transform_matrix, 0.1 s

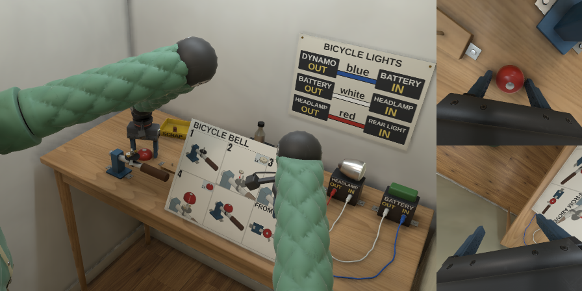R 792 10 252, 0 0 -100, 0 100 0, 110. L 507 709 14, 0 0 -100, -95 31 0, 70. Base. Camera 492 -628 917, 18 82 -55, 98 -19 4
right matrix: -1.000 0.002 0.004 0.792 0.002 1.000 0.001 0.010 -0.004 0.001 -1.000 0.252; gripper: 0.110
left matrix: -0.309 -0.951 -0.001 0.507 -0.951 0.309 0.000 0.709 0.000 0.001 -1.000 0.014; gripper: 0.070
base: 0.000 0.000 0.000

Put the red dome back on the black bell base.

right matrix: -1.000 0.002 0.003 0.792 0.002 1.000 0.001 0.010 -0.003 0.001 -1.000 0.252
left matrix: -0.308 -0.951 -0.002 0.508 -0.951 0.308 -0.001 0.709 0.001 0.002 -1.000 0.014; gripper: 0.030
